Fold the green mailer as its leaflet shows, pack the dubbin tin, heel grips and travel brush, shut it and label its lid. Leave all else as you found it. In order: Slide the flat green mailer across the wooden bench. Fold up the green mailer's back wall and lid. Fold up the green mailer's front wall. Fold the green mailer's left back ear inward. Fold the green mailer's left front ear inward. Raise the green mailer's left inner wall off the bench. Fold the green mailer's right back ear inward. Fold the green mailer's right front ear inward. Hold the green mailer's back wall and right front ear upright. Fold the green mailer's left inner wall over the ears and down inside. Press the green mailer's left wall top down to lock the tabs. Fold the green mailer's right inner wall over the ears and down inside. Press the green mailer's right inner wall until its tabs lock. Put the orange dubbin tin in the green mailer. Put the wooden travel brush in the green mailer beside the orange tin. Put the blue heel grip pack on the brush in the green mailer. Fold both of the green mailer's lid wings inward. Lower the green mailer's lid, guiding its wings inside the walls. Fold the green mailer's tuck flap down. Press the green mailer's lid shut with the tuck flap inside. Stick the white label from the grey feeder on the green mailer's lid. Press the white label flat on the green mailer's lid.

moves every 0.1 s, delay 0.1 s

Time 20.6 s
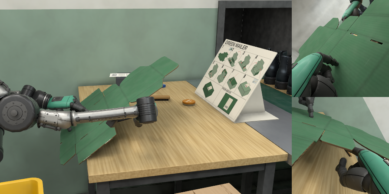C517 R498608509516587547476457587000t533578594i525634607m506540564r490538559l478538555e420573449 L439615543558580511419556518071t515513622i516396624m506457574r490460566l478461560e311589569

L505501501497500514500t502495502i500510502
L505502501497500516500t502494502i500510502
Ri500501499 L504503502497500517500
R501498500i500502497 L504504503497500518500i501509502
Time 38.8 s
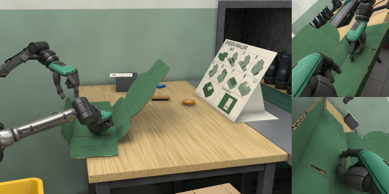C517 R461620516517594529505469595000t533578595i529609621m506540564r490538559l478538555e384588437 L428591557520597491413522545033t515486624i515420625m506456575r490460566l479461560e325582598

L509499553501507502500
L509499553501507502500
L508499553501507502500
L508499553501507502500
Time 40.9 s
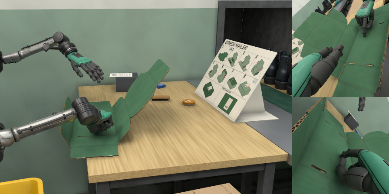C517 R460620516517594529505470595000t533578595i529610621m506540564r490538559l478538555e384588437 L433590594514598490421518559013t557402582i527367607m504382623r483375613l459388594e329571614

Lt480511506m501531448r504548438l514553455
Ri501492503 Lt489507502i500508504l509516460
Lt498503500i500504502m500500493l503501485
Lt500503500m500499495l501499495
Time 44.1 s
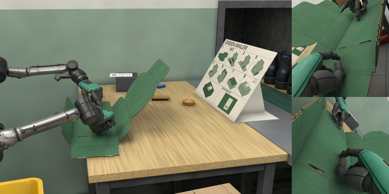C517 R462620517516594530504469595000t533578595i531609621m506540564r490538559l478538555e386588438 L443619596522596481428529563000t533422594i528386620m505460564r490463559l478463554e337578605

R504505501i495494502 L494504500i502515505
R504505501 L492505500i501516505
R504505501 L491505500
R504505501 L492505500i501516504
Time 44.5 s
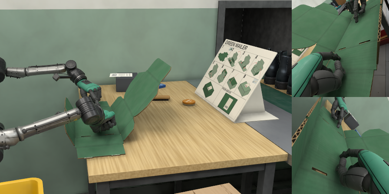C517 R463620517516594529504470595000t533578595i528610621m506540564r490538559l478538555e386588438 L441619596522596481428530563000t533422594i528388621m505460564r490463559l478463554e335578605

R504504501 L494505500
L496506500i501515504
Li501515504
hold
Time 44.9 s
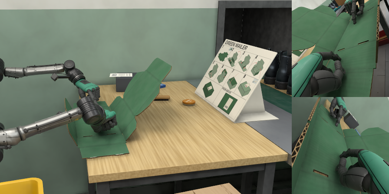C517 R463620518517594529503470595000t533578595i528609621m506540564r490538559l478538555e387588439 L440619596523595480429530563000t533422594i529390621m505460564r490463559l478463554e333578605

hold
R501505499i498494503
R500505498
R499504498 L497506500
R499504498i499493502 L497506499
R499504498
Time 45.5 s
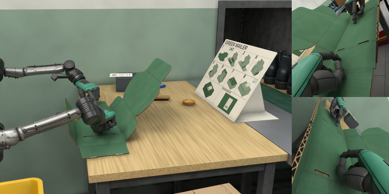C517 R463620517517594529504470595000t533578595i527611622m506540564r490538559l478538555e387588438 L440619596523595480428530563000t533422594i529390621m505460564r490463559l478463554e333578605

R498504498i500493502
Li502514505
Ri501492503 L497506499
hold
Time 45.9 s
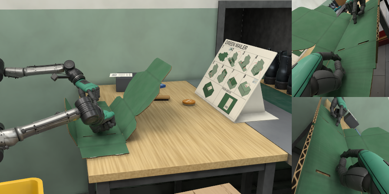C517 R462620517517594529504470595000t533578595i526611621m506540564r490538559l478538555e386588438 L440619596523595480428530563000t533422594i529390622m505460564r490463559l478463554e333578605

Ri502491503
Ri503492502 L498504499502502502500i501515504
L500491500501506501500
Ri502491503 L503477502500510500500i501515503
Ri502491503 L508476505498516498500i501507501
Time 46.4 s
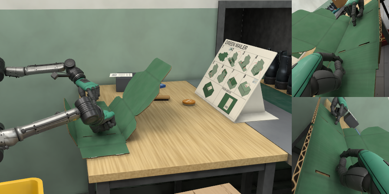C517 R463620517517594529505470595000t533578595i528611621m506540564r490538559l478538555e386588438 L440616596522595479432530566000t533422594i530401625m505460564r490463559l478463554e334578605

L512484509496519497500i499494498
Ri502491503 L512493520496513497500i499489497
L512499532497504498500i499488497
L517506537499498499500
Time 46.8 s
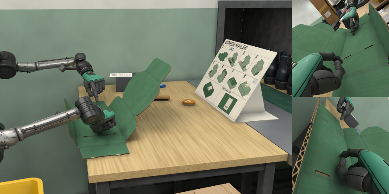C517 R463620517517594529505470595000t533578595i529611621m506540564r490538559l478538555e386588438 L445610604521593469447537577000t533422594i529394623m505460564r490463559l478463554e348573609

Ri501490503 L525510535501495501500i500496499
L533513522
R499505498 L540512507503499501500
L536509488503501501500
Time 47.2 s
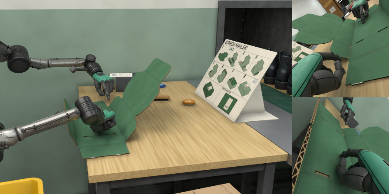C517 R463620517517594529505470595000t533578595i529610621m506540564r490538559l478538555e386588438 L455615614522593470444537574000t533422594i529390622m505460564r490463559l478463554e361567609

L524505468
L508504466
L492501482501500500500
L483497496
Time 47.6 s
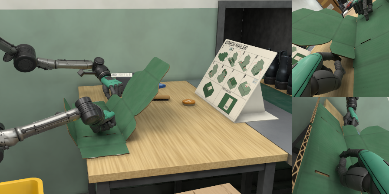C517 R463620517517594529505470595000t533578595i529610621m506540564r490538559l478538555e386588438 L463617603520594472444534576000t533422594i529390622m505460564r490463559l478463554e370565603

L479493497500502500500
L480488491500503500500
L483486485500503500500i500500499
Ri500491503 L487487479499503500500
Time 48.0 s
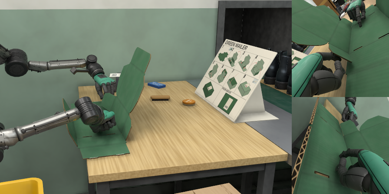C517 R463620517517594529504470595000t533578595i530610621m506540564r490538559l478538555e386588438 L455613601520594473447534578000t533422594i529390622m505460564r490463559l478463554e360571605

L492489475499503500500
Ri499491503 L497493472
L501496471500498500500i501497499
L504500472500495500500
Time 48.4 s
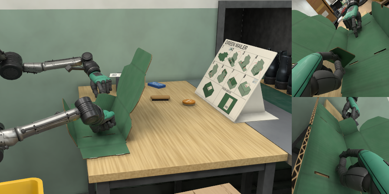C517 R462620517517594529504470595000t533578595i529610621m506540564r490538559l478538555e386588438 L452609590519594472448534579000t533422594i528393621m505460564r490463559l478463554e354574605

L507503475499493500500
L510506479499492500500i502497500
L511508483500493500500
L512508487500494500500
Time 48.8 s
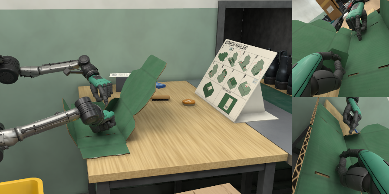C517 R462620517517594529504470595000t533578595i529610621m506540564r490538559l478538555e386588438 L455610580522594473441534573000t533422594i529390621m505460564r490463559l478463554e352578601

L511508492500496500500i500499499
L509506495i499498499
L505503498i499499499
L497498504501501500500i499500500
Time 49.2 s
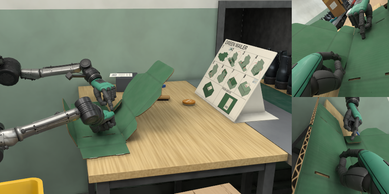C517 R462620517517594529504470595000t533578595i529610621m506540564r490538559l478538555e386588438 L459613577523594474437534570000t533422594i530388621m505460564r490463559l478463554e354579598

L487491512500504500500i499501501
L483489520500508500500i499502501
L485491527500510500500
L491495530500509500500
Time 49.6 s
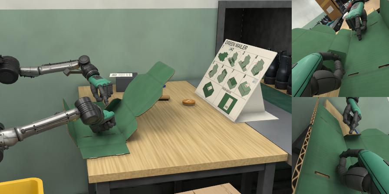C517 R462620517517594529504470595000t533578595i529610621m506540564r490538559l478538555e386588438 L454610583521594473443534575000t533422594i529390621m505460564r490463559l478463554e352578601

L496499531500506500500
L488505531
L469511532499500500500
L453514530498498500500
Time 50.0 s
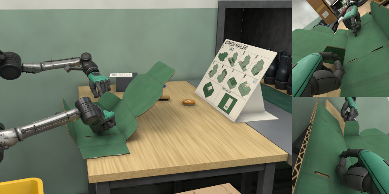C517 R462620517517594529504469595000t533578595i529610621m506540564r490538559l478538555e386588438 L449610596520594471449535579000t533422594i528390621m505460564r490463559l478463554e353574605

L447515526498497499500
Ri499492503 L445512516499495500500
L443509502500492501500e434499500
L443506490501490501500
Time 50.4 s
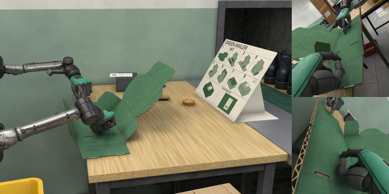C517 R462620517517594529504470595000t533578595i529610621m506540564r490538559l478538555e386588438 L426615605522593471444536575000t533422594i528390621m505460564r490463559l478463554e332576608

L444504484501490502500
L460504476500493502500
L488503465500496501500
L510502471
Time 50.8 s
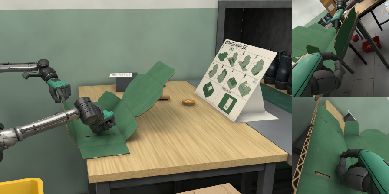C517 R462620517517594529504470595000t533578595i528610622m506540564r490538559l478538555e386588438 L407617596524594475435535568000t533422594i528390621m505460564r490463559l478463554e304573604

L521501493
Ri500491502 L524501510500501500500
L524501511500504500500
L524498506500506500500
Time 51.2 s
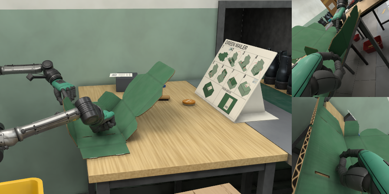C517 R462620517517594529504470595000t533578595i529610621m506540564r490538559l478538555e386588438 L415617594524594476435534568000t533422594i529390621m505460564r490463559l478463554e309575603

L526494502500506501500
Ri500491503 L526491497500506501500
L525490491500506500500
L523490486500507500500
